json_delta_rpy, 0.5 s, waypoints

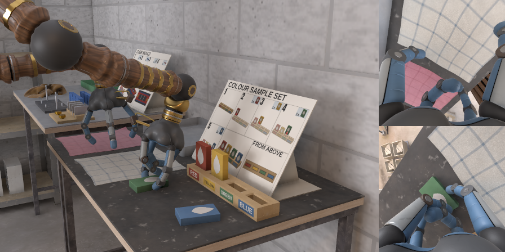R 601 -294 22, -38 -8 -92, 90 19 -39, 0, tips 0 21 148, 28 0 182, 0 -23 108, -47 0 181. L 531 4 74, 11 2 -99, -8 -100 -3, 94, tips 0 139 161, 67 0 179, 0 26 113, -67 0 179. Base. Camera 374 -1431 487, 28 92 -26, 96 -30 -1

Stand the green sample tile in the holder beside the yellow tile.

{"right": {"position": {"x": 8.0, "y": -8.6, "z": 23.7}, "rotation": {"roll": 1.4, "pitch": -6.9, "yaw": -0.1}, "thumb": {"thumb_x": 0.0, "thumb_y": 9.9, "thumb_z": -14.1}, "index": {"index_x": -11.8, "index_y": 1.1, "index_z": -4.7}, "middle": {"middle_x": 0.0, "middle_y": -1.8, "middle_z": 2.8}, "ring": {"ring_x": 9.3, "ring_y": 0.3, "ring_z": -2.5}}, "left": {"position": {"x": 0.1, "y": -0.1, "z": 0.0}, "thumb": {"thumb_x": 0.0, "thumb_y": -0.6, "thumb_z": 0.6}, "index": {"index_x": 0.1, "index_y": 0.0, "index_z": -0.1}, "middle": {"middle_x": 0.0, "middle_y": 0.1, "middle_z": 0.8}, "ring": {"ring_x": -0.1, "ring_y": 0.0, "ring_z": -0.1}}, "base": {"forward": 0.1, "left": 0.0, "turn_left": 0.0}}
